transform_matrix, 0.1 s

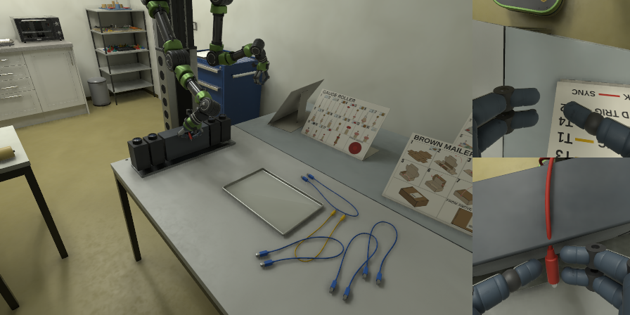R 498 -310 841, -53 15 -84, 21 98 4, 16, tips 0 -17 129, 12 17 130, -12 16 131. L 369 321 972, 8 -14 -99, -6 99 -14, 22, tips 0 20 130, 12 -19 131, -12 -19 130. Base. Camera 1600 -966 1479, -64 57 -51, 65 76 3
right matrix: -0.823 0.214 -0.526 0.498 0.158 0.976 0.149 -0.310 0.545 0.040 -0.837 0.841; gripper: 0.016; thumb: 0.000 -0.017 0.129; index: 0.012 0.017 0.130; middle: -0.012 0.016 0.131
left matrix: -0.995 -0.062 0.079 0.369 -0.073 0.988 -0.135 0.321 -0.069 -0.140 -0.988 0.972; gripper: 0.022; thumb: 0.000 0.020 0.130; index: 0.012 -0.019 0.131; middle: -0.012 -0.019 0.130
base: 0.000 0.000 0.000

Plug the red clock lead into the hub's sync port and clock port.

right matrix: -0.824 0.214 -0.525 0.499 0.159 0.976 0.148 -0.310 0.544 0.039 -0.838 0.841; gripper: 0.008; thumb: 0.000 -0.012 0.129; index: 0.012 0.012 0.130; middle: -0.012 0.011 0.131
left matrix: -0.995 -0.062 0.079 0.369 -0.073 0.988 -0.136 0.321 -0.069 -0.141 -0.988 0.971; middle: -0.012 -0.018 0.131
